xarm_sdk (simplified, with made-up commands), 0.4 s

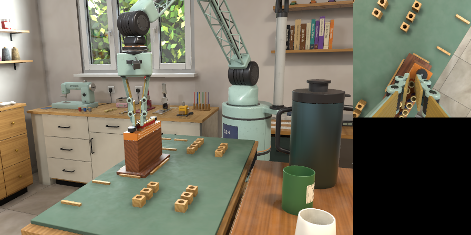R 856 269 219, 0 -1 -100, 85 -53 1, 14. Base. Camera 1357 1271 453, -55 -81 -20, -83 56 -3
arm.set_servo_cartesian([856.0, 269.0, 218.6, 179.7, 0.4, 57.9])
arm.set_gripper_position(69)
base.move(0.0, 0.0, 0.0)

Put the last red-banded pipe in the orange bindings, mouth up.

arm.set_servo_cartesian([856.4, 268.9, 217.7, 179.5, 0.3, 57.9])
arm.set_gripper_position(118)
base.move(-0.1, 0.2, 0.0)
